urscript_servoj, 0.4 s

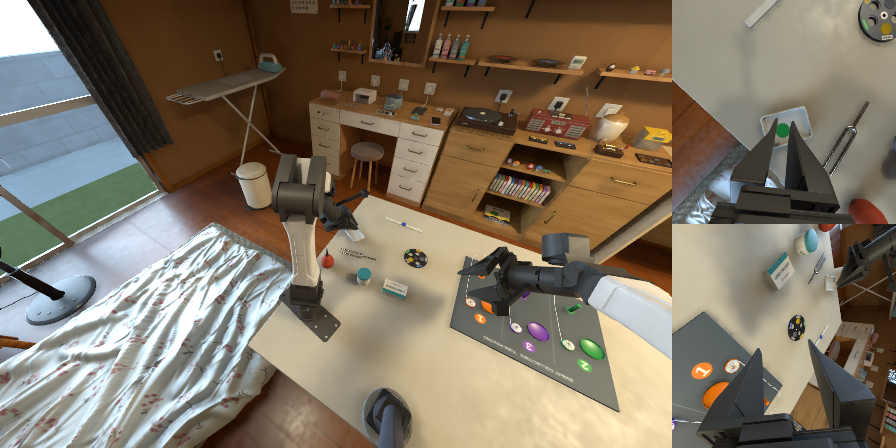R joints 28 11 105 33 54 47, 346 -6 128, 9 71 -70, 11 69 72, 60. L joints -34 9 122 41 63 101, 390 383 44, 35 -32 -88, -72 -69 -3, 17. Camera -99 53 647, 53 46 -71, 66 -75 0
servoj([0.4888, 0.1955, 1.8320, 0.5769, 0.9444, 0.8131]) # right
rq_move(50) # right
servoj([-0.5951, 0.1639, 2.1361, 0.7189, 1.0938, 1.7659]) # left
rq_move(196) # left

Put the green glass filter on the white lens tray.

servoj([-0.6010, 0.1605, 2.1479, 0.7067, 1.0962, 1.7704]) # left
rq_move(201) # left
